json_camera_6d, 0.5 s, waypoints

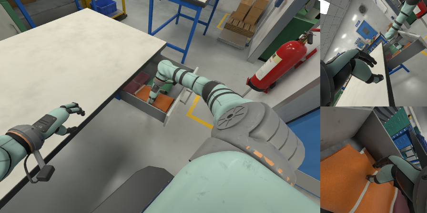R -42 -36 788, -16 45 88, -53 72 -46, 39, tips 16 33 104, 17 79 106, 4 89 105. L -251 43 403, 1 17 99, -32 93 -15, 35, tips 13 -15 105, 17 -63 106, 3 -63 106. Base. Head -43 49. Camera 1308, 12 -55 -83
{"right": {"position": [-0.042, -0.036, 0.788], "rotation": [0.836, 0.534, -0.126, -0.526, 0.716, -0.460], "gripper": 0.039, "thumb": [0.016, 0.033, 0.104], "index": [0.017, 0.079, 0.106], "middle": [0.004, 0.089, 0.105]}, "left": {"position": [-0.251, 0.043, 0.403], "rotation": [0.946, 0.316, -0.066, -0.323, 0.934, -0.155], "gripper": 0.035, "thumb": [0.013, -0.015, 0.105], "index": [0.017, -0.063, 0.106], "middle": [0.003, -0.063, 0.106]}, "base": [0.000, 0.000, 0.000], "head": [-0.751, 0.851]}

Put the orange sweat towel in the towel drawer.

{"right": {"position": [-0.042, -0.035, 0.789], "rotation": [0.841, 0.519, -0.156, -0.521, 0.694, -0.497], "gripper": 0.041, "thumb": [0.017, 0.033, 0.104], "index": [0.017, 0.085, 0.106], "middle": [0.004, 0.090, 0.105]}, "left": {"position": [-0.252, 0.043, 0.403], "rotation": [0.947, 0.314, -0.069, -0.322, 0.934, -0.155], "gripper": 0.035, "thumb": [0.013, -0.016, 0.104], "index": [0.017, -0.063, 0.106], "middle": [0.004, -0.063, 0.106]}, "base": [0.000, 0.000, 0.000], "head": [-0.749, 0.851]}
